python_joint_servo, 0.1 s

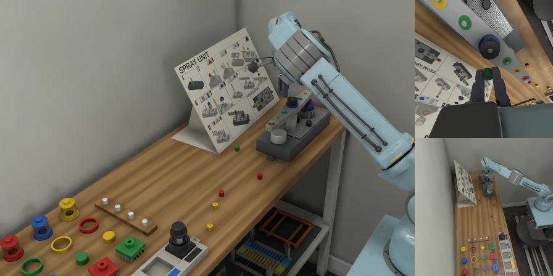R joints -2 54 -62 76 20 92 37, 586 -287 180, 1 0 -100, -82 57 -1, 14. Torso joints 481. Base. Camera -19 835 807, 53 -66 -53, -79 -61 -4
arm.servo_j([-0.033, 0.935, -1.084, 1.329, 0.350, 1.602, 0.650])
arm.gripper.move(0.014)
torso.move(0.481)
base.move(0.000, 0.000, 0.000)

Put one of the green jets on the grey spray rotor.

arm.servo_j([0.077, 0.911, -1.016, 1.267, 0.287, 1.616, 0.477])
arm.gripper.move(0.000)
